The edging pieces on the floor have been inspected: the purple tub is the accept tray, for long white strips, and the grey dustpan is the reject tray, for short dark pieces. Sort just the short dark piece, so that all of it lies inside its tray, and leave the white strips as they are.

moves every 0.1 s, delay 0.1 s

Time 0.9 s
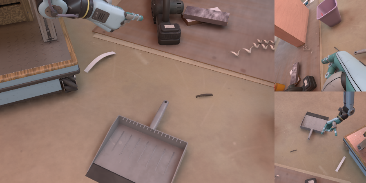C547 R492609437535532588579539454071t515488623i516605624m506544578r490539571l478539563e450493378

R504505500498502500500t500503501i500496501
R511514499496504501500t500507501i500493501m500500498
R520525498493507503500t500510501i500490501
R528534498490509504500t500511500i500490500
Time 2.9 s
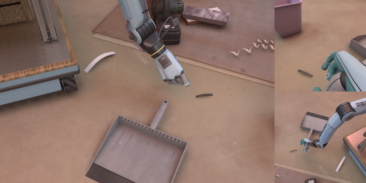C547 R547676428556580519526505404027t516518607i516576608m506544574r490540566l478539560e471545435

R528534499490510504500
R521528498492508503500
R514518498495506502500
R508509498
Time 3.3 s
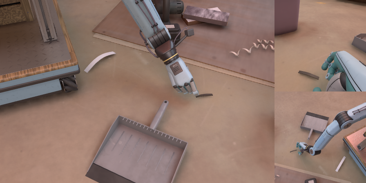C547 R556688427553584504515495401027t516518607i516576608m506544574r490540566l478539560e470567437

hold
hold
R500499500
hold
R502499499t500503500i500498500
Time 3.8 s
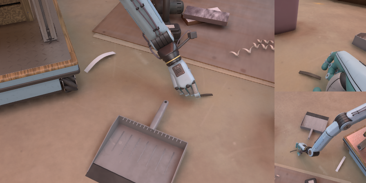C547 R557690427553585502513494401027t516518607i516576608m506544574r490540566l478539560e469573436

R510502497t500506500i500495500
R518505494
R522509492i501495500
R520510493i501495500
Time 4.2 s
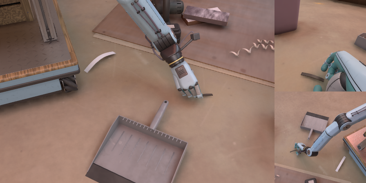C547 R560691426553585502513494401020t516523607i517572608m506544574r490540566l478539560e469576435

R515510495i501495500
R510508496499500499500t501501500i501495500
R505505498t501503500i500495500
Rt501504499i500495500
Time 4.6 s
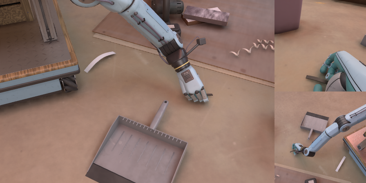C547 R565694424553585501513494401015t517524607i518566608m506544574r490540566l478539560e466587432

Rt500504499i500495500
Rt500504500i500495500
Rt500503500i500495500
Rt500503500i500495500
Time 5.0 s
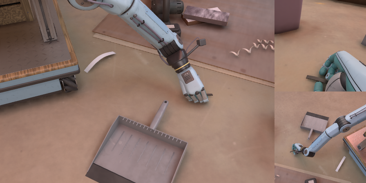C547 R566695424553585501513493401007t517529606i518560608m506544574r490540566l478539560e465590432

Rt501503500i501495500
Rt501504500i501495500
Rt500504500i501495500
Rt499504500i500496500
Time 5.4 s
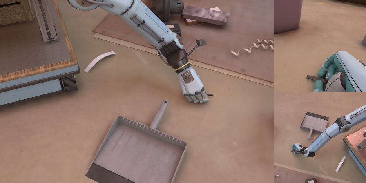C547 R566695424553585501513493401001t518533606i519554608m506544574r490540566l478539560e465590432

Rt500504500i500499500
Rt500501499i500498498r500500499
Rt501502498i501496497m500500497r500500497l501501498
hold
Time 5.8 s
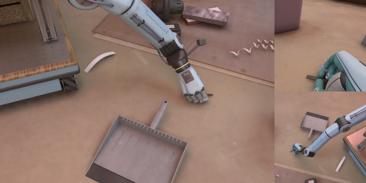C547 R566695424553585501513493401000t518535606i519553608m506544573r490540565l479539559e465589432

Rt500504498i501495497m500500497r500500497l501501497
R500498500t500503499i500496499m500500497r500500497
R500495500t500502499i500497499m500500497l500500498
R500491500m500500497r500501498l500500498
R500488500
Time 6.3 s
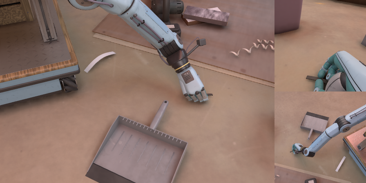C547 R565695424553585501513493401000t518535606i519553609m506544569r490540562l479540556e466589432

R500486500
R500482500
R500477500
R500474500
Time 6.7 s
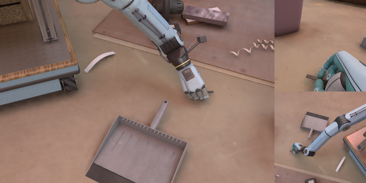C547 R566691424554584501513493401000t518535606i519553609m506544568r490541561l479540555e467583432

R500474500
R500480500
hold
hold
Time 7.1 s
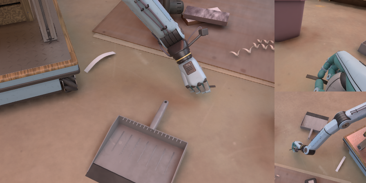C547 R566683424554584501513493401000t518535606i519553609m506544568r490541561l479540555e470574432

hold
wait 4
R500497501
hold
hold
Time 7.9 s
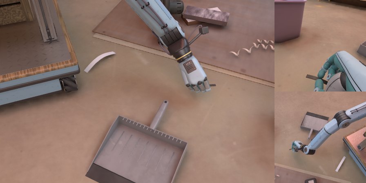C547 R566682424553585501513493401000t518535606i519553609m506544568r490541561l479540555e470572432

hold
R499498498
R492494491e502484500
R484489482500501500500e504471501
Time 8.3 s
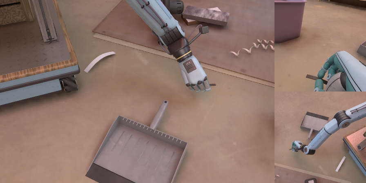C547 R565682424553585501513493401000t518535606i519553609m506544568r490541561l479540555e470572432

R476483473500502500500
R470478465500503500500
R464475458500504501500
R459472454500505501500
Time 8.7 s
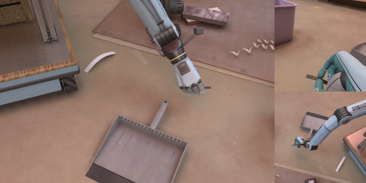C547 R558677415554584500511493401000t518535606i519553609m506544568r490541561l479540555e472561432

R457471452500505501500
R456472450500505501500i501497498m500500501
R455474449500504501500e498456485
R454476449500504501500l500500501e497461485
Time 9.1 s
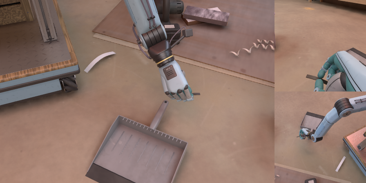C547 R544669399553585498506494400000t518535606i519553609m506544568r490541561l479540555e472544428

R454479450500504501500r500500501
R454483448500505501500
R453489447500505501500
R453496448500505501500
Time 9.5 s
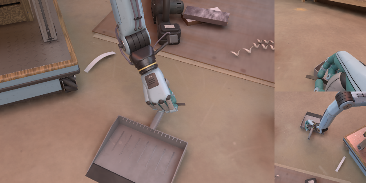C547 R527662381552585495501494400000t518535606i519553609m506544568r490541561l478540556e471530419

R455507450500504501500
R459518454500504501500
R464532460500504501500e506528473
R470542467500504500500e507541479
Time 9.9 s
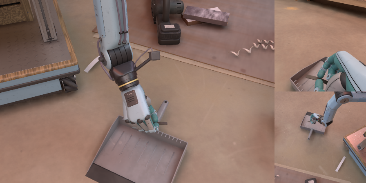C547 R513667365551586493496494400000t518535606i519553609m506544568r490541561l478540556e472533409

R477550476500503500500e507550483
R484552483500503500500
R490549490
R494541494
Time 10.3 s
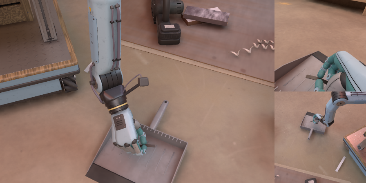C547 R507682359550586492493494400000t518535606i519553609m506544568r490541561l478540556e474545405

R497531497
R499522499
R500513500
hold
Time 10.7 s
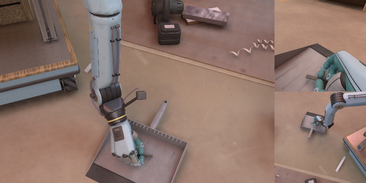C547 R506693358550586491492494400000t518535606i519553609m506544568r490541561l478540556e474558402

hold
hold
hold
R500498500t500501500i500498499
R500497500t501500500i500499500
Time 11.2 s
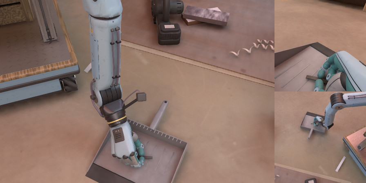C547 R506693358550586491492494400000t518535606i519553609m506544568r490541561l478540556e474558402

R500495500t500499500i500501500
R500493500
R499486500t500498500i500502500
R498478500t500496500i499507500m500500502r500500502l500500501
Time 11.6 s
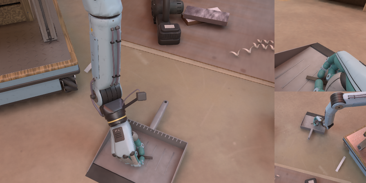C547 R506692358550586491492494400000t518534606i519553609m506544568r490541561l478540556e474557402

R497468501t500493500i499510499m500500504l500500502e500469504
R495459502t499492501i498512499m500500504r500499503
R490451504t498491501i498511500m500500503r500500502l500500502
R484447506t497490500i498511500m500500502r500500502
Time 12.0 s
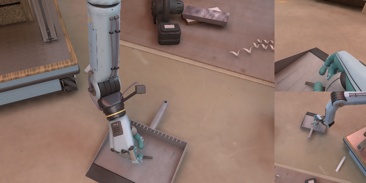C547 R505684358550586491492494400011t518527607i518563608m506544572r490541564l478540557e474549403

R478446508t499490501i499510500
R473450510t499494500m500500501l501500501
R472457510t501498500e491459508
R474466510t501501499l501499501
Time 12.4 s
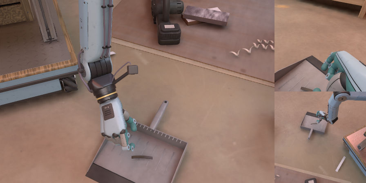C547 R498667360550586491492494400029t516516608i516576608m506544574r490541565l478540559e472532404

R482478507t501502499r500499501
R490488503
hold
hold
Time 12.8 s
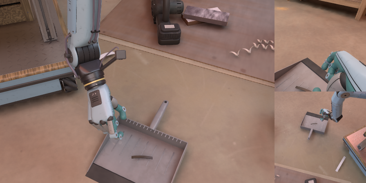C547 R492659363550586491492494400028t517517607i516576608m506544574r490540566l479539560e470523406

hold
hold
hold
hold
